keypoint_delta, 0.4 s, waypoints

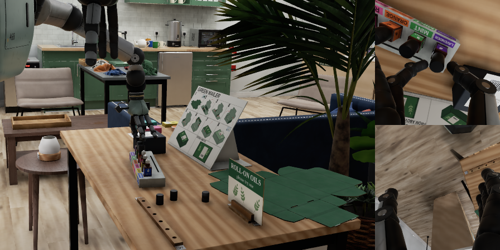R -163 67 855, 0 100 0, -5 0 100, 126, tips 0 -75 145, 23 74 147, 0 74 147, -23 74 147. L -179 460 1777, 6 99 -8, -52 10 85, 29, tips 0 24 145, 23 -97 134, 0 -22 146, -23 -101 130. Base. Camera 566, 1 22 97, 100 -3 0

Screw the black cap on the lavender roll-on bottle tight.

R500500500500500500500500500t500500500i500500500m500500500r500500500 L493500489486500483541498557t500500500i500495495m500500500r500499499 B500500500
